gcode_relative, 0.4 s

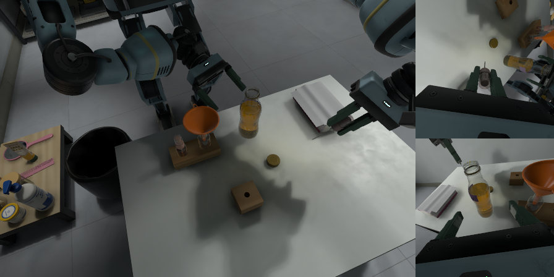R 438 88 109, 83 34 -43, 38 -92 0, 103. L 660 270 138, -23 -45 -86, -73 -51 46, 23. Base. Camera 862 -95 565, -56 14 -82, 35 93 -8

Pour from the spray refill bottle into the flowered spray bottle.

T1 G91 G1 X17.9 Y15.2 Z-22.5 A1.3 B-2.9 C1.2 S103.5
T2 G91 G1 X0.0 Y0.0 Z0.0 A0.0 B0.0 C0.0 S12.9
